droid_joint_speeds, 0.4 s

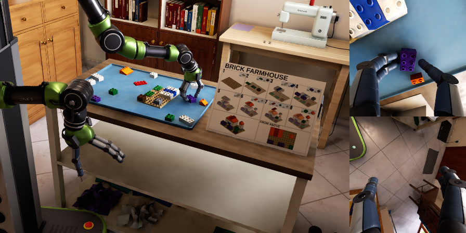R joints 1 -33 129 0 -105 0, 307 -227 122, 52 -2 -86, 86 -3 52, 126, tips 0 -75 146, 12 74 147, -12 74 147. L joints 27 21 60 -9 -41 -166, 582 492 30, 0 0 -100, 80 60 0, 44, tips 0 31 145, 12 -30 147, -12 -30 147. Torso joints 724. Base. Camera 540 -1130 817, -2 87 -49, 100 6 7

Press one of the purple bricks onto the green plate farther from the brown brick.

[0.00, 0.00, 0.00, 0.00, 0.00, 0.00, 0.00, 0.000, 0.000, 0.000, 0.000, 0.000, 0.000, 0.000, 0.000, 0.000, 0.00, 0.00, 0.00, 0.00, 0.00, 0.00, 0.75, 0.000, -0.017, 0.000, 0.000, 0.020, 0.000, 0.000, 0.020, 0.000, 0.000, 0.000, 0.000, 0.000]
